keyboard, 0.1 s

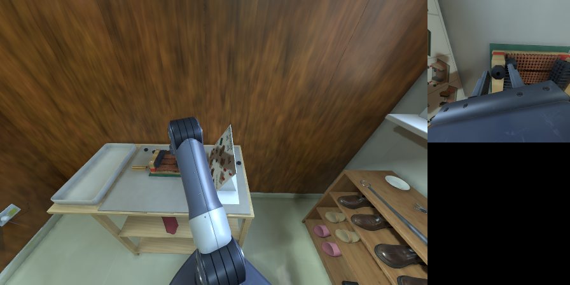R -199 637 643, 0 100 1, -96 0 -29, 42. Base. Camera 1566, 0 61 79, 100 0 0

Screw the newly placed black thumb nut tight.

> q12
